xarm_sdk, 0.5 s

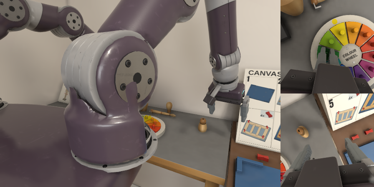R 487 -390 135, 40 -16 -90, -37 -93 1, 94. L 562 14 37, 32 -29 -90, -70 -72 -1, 12. Base. Camera -139 -314 383, 89 36 -29, 37 -93 -2
right.set_servo_cartesian([487.5, -389.8, 135.1, 179.6, -25.7, -21.3])
right.set_gripper_position(847)
left.set_servo_cartesian([562.1, 14.4, 36.7, -179.3, -25.5, -44.4])
left.set_gripper_position(106)
base.move(0.0, 0.0, 0.0)

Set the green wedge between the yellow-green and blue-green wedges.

right.set_servo_cartesian([487.5, -389.9, 135.2, 179.6, -25.8, -21.4])
right.set_gripper_position(850)
left.set_servo_cartesian([562.8, 14.7, 36.6, -179.3, -25.5, -44.4])
left.set_gripper_position(205)
base.move(0.0, 0.1, 0.0)
